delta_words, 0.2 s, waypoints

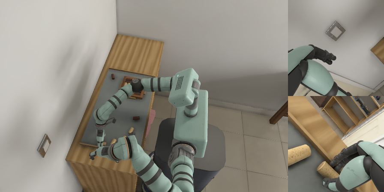R -174 1338 635, 1 100 0, -12 0 -99, 24, tips 13 20 104, 18 57 106, 4 57 104. L -98 912 365, 0 100 0, 98 0 -18, 81, tips 13 10 103, 18 -89 104, 3 -90 105. Base. Camera 1367, 5 80 60, 100 -7 0

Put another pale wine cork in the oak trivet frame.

R down 4 tipaway 0 close 8t500504500i500494500m500497501 L right 0 tipaway 0 B500500500
